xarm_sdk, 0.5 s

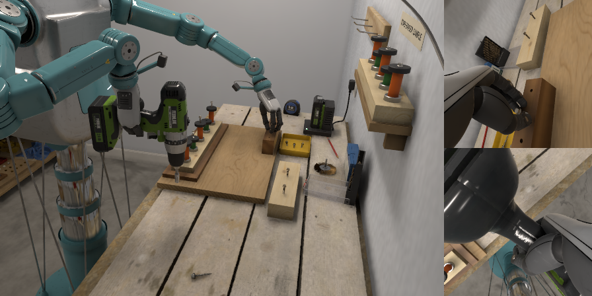R 346 -182 257, -8 73 -68, 7 -67 -74, 0, tips 20 57 110, 21 45 88, 5 37 79. L 627 280 96, 9 6 -99, -71 70 -3, 13, tips 15 -32 124, 21 -60 126, 4 -60 125. Base. Camera 748 -1034 648, -20 88 -44, 97 24 3
right.set_servo_cartesian([346.1, -182.4, 256.6, -132.5, 0.2, 6.4])
right.set_gripper_position(0)
right.move_thumb(20.1, 57.4, 110.1)
right.move_index(21.0, 44.5, 88.1)
right.move_middle(5.2, 37.1, 78.9)
left.set_servo_cartesian([627.5, 280.0, 95.9, -178.4, 6.1, -134.6])
left.set_gripper_position(115)
left.move_thumb(15.4, -32.0, 124.0)
left.move_index(21.0, -59.6, 125.7)
left.move_middle(4.3, -60.4, 125.3)
base.move(0.0, 0.0, 0.0)

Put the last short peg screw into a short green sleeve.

right.set_servo_cartesian([345.6, -183.6, 260.7, -133.7, -0.8, 6.4])
right.move_thumb(29.5, 85.9, 84.6)
right.move_index(19.9, 35.3, 78.0)
right.move_middle(5.7, 34.9, 68.7)
left.set_servo_cartesian([626.9, 280.5, 96.4, -178.4, 6.1, -134.6])
left.set_gripper_position(0)
left.move_thumb(15.5, -40.6, 124.8)
left.move_index(21.0, -50.1, 125.9)
left.move_middle(4.3, -50.8, 125.4)
base.move(0.0, 0.1, 0.0)
